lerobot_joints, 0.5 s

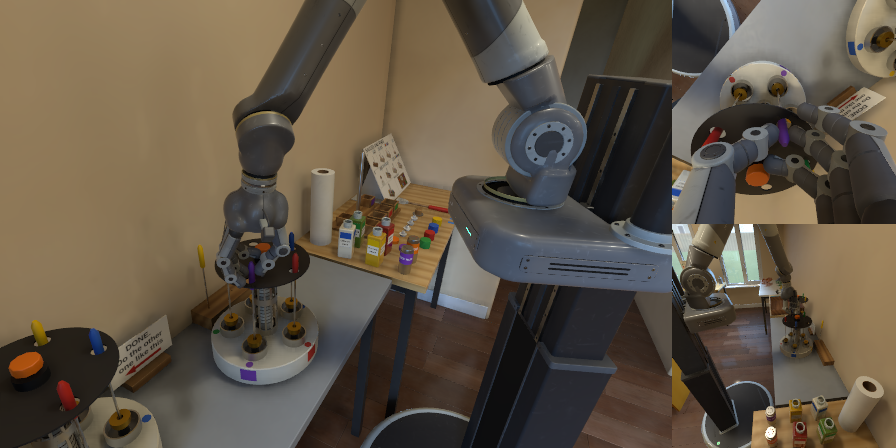R joints 5 31 16 120 -40 30 7, 551 50 284, 14 -8 -99, 92 39 10, 9, tips 0 -18 175, 30 24 178, 0 14 178, -30 -12 158. Torso joints 934. Base. Camera 369 643 677, 3 -90 -44, -100 -6 5
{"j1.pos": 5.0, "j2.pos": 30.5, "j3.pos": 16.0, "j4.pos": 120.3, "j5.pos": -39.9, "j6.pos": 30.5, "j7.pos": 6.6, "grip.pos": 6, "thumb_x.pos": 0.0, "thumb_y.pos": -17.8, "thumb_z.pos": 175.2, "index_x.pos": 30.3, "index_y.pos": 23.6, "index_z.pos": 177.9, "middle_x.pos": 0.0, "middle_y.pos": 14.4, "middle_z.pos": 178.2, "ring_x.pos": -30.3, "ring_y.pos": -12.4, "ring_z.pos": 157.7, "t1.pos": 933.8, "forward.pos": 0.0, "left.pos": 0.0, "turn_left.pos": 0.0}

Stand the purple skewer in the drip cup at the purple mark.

{"j1.pos": 4.8, "j2.pos": 31.0, "j3.pos": 15.5, "j4.pos": 120.7, "j5.pos": -40.1, "j6.pos": 28.9, "j7.pos": 7.6, "grip.pos": 3, "thumb_x.pos": 0.0, "thumb_y.pos": -23.0, "thumb_z.pos": 174.7, "index_x.pos": 30.3, "index_y.pos": 23.9, "index_z.pos": 178.6, "middle_x.pos": 0.0, "middle_y.pos": 15.0, "middle_z.pos": 176.8, "ring_x.pos": -30.3, "ring_y.pos": -12.0, "ring_z.pos": 157.1, "t1.pos": 933.8, "forward.pos": 0.0, "left.pos": 0.0, "turn_left.pos": 0.0}
